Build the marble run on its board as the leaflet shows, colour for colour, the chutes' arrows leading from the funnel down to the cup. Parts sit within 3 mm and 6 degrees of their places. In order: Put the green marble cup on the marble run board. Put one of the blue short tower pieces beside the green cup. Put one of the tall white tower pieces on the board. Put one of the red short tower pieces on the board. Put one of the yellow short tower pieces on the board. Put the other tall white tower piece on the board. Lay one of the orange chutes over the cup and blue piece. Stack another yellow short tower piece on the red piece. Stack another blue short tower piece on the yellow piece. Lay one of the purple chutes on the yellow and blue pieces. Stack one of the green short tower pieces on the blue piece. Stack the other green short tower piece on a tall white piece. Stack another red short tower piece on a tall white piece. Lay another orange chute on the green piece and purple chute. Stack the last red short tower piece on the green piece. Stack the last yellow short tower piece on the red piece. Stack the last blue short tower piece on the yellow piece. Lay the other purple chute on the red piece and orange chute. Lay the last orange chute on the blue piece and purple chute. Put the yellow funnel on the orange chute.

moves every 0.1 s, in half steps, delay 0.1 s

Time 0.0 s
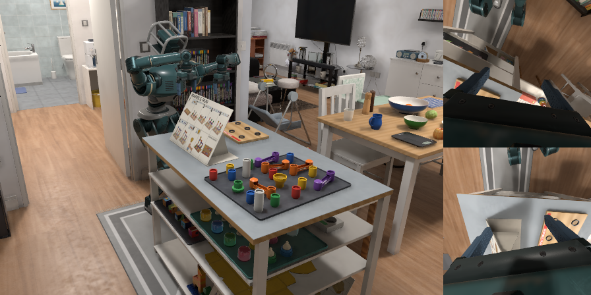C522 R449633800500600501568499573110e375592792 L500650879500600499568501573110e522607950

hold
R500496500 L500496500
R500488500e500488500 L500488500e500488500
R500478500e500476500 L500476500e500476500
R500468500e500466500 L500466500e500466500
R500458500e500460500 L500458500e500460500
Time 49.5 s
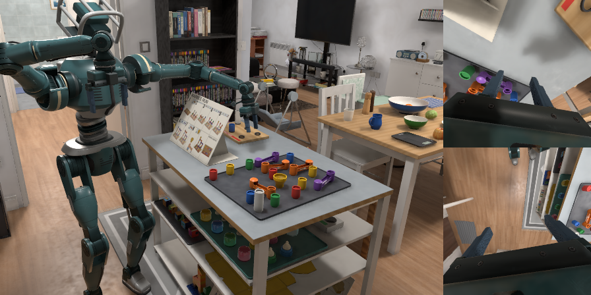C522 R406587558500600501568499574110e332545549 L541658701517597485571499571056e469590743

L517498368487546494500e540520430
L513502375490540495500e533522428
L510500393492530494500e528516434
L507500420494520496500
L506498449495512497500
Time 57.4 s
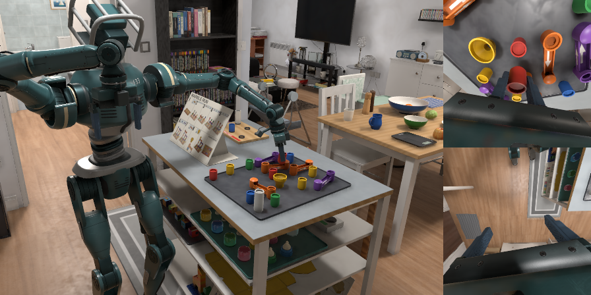C522 R429587498500600501574499567110e355545496 L568666645521598497496504600035e500587688

L473498627504446507500
L473498625504446507500e462476542
L471498628506446504500e460480539
L471498626507446502500e459480535
L466498625507446502500
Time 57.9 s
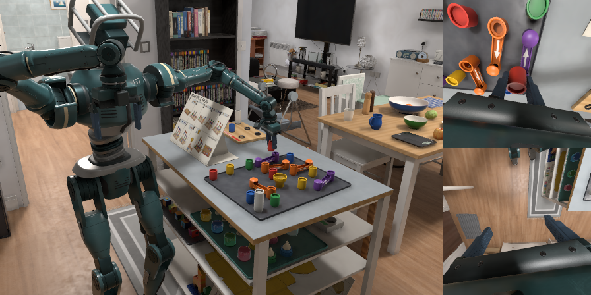C522 R429587498500600501574499567110e355545496 L560666679514598510447499585035e490580699

L464498626506446500500
L463498622508448497500
L459498623509450497500
L457498624509452497500
L454498621509454495500
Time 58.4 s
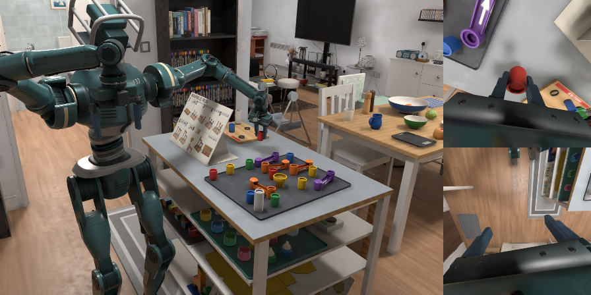C522 R429587498500600501574499567110e355545496 L549666714508597522413495549035e481574705

L452498620509456495500e470492517
L451498618509460495500
L450500616508464493500
L452502613508468493500
L455510604507474496500
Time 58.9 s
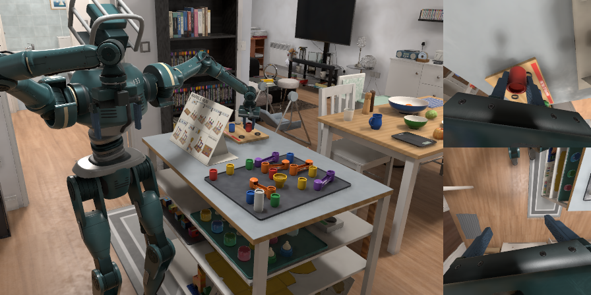C522 R429587498500600501574499567110e355545496 L536666746503595531401499513035e474573709

L460520589508480497500
L475528557
L490530527502498499500
L497520509
L499508503
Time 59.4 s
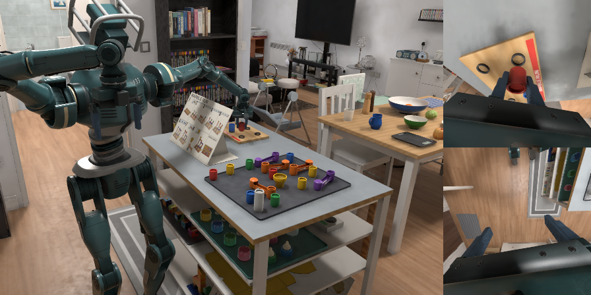C522 R429587498500600501574499567110e355545496 L529673760501594535400500504035e475579709

hold
hold
hold
L503512495497500499500
L504524494496500499500
L503532497
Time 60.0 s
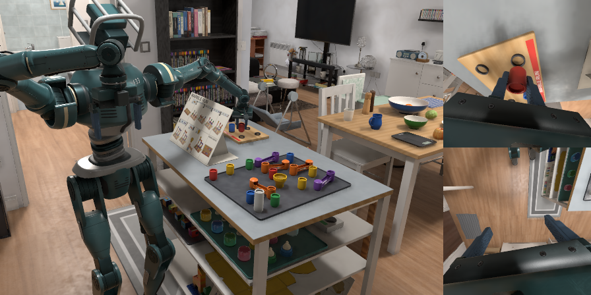C522 R429587498500600501574499567110e355545496 L530675759502594533400500504035e476581709

L502532499
L502524499
L500516500
L498512501
L499508498
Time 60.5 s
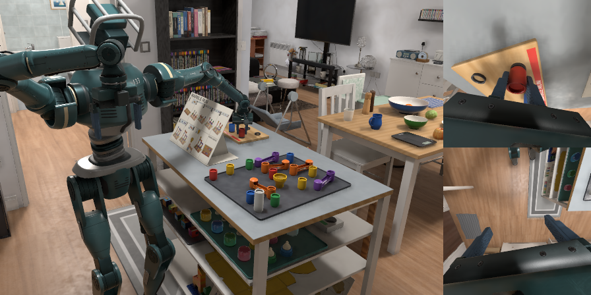C522 R429587498500600501574499567110e355545496 L530681759501594533400500504035e478586707

hold
hold
L499500498500500500521
hold
L500500500
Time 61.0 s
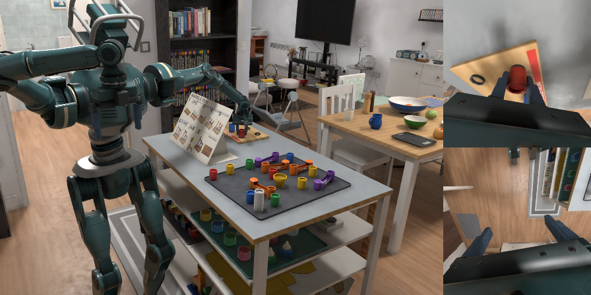C522 R429587498500600501574499567110e355545496 L530682759502594533400500504045e478586707

hold
L500496500
L500476500
L501452497
L515434476497508499500
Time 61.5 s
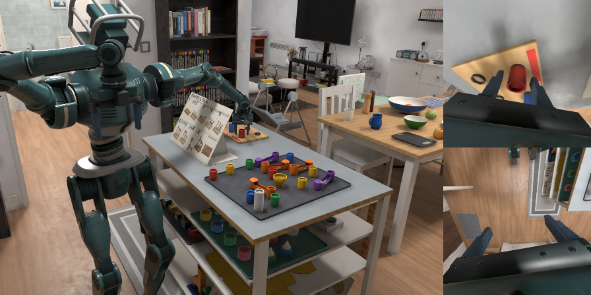C522 R429587498500600501574499567110e355545496 L530679759502594533400500504056e477582708

L533428449496520499500
L554448421496528499500
L567476399494534500500
L576494386494540500500
L574500387495544497500
